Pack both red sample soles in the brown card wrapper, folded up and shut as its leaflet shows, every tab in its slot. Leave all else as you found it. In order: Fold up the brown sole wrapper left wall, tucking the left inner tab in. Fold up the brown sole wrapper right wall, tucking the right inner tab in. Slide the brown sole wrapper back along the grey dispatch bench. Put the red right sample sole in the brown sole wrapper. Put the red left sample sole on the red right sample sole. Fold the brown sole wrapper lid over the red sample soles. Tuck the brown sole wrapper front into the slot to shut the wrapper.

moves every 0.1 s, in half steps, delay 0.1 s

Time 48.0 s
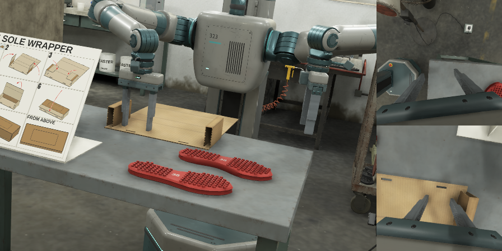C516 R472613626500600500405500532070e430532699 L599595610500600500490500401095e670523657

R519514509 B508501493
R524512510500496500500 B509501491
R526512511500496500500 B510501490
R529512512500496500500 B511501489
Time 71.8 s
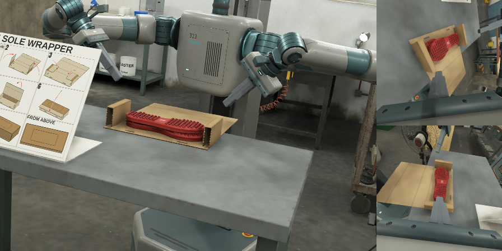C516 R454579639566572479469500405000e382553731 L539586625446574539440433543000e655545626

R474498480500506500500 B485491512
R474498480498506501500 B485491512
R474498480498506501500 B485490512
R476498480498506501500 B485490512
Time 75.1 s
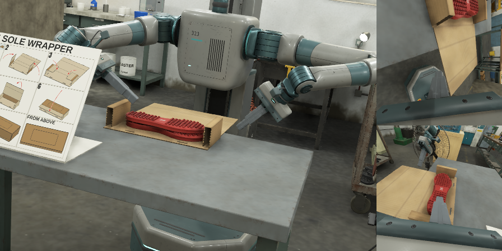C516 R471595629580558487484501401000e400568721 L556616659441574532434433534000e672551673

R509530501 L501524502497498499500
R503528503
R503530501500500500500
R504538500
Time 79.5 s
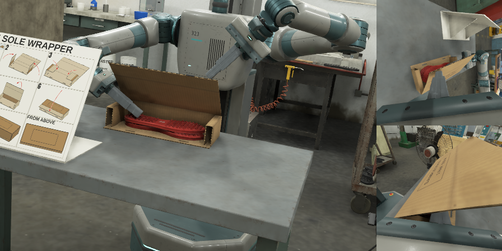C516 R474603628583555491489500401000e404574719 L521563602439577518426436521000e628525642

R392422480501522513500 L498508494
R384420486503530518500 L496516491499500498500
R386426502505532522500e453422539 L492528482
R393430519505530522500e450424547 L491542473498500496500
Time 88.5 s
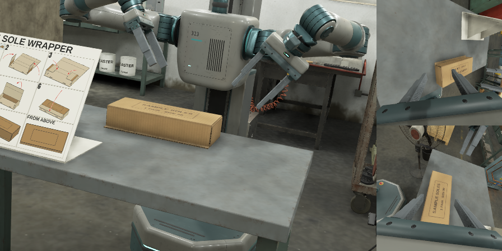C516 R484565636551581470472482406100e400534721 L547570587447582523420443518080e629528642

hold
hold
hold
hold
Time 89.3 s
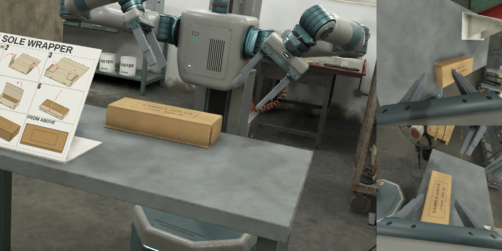C516 R484565636551581470473482405100e400534721 L547570587447582523420443518080e629528642

hold
hold
hold
hold
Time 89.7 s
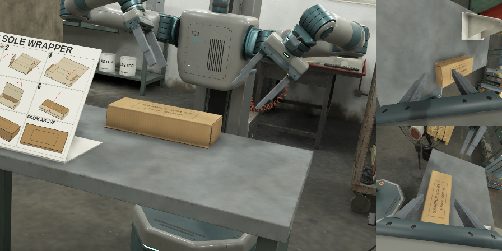C516 R484565636551581470472482405100e400534721 L547570587447582523420443518080e629528642

done
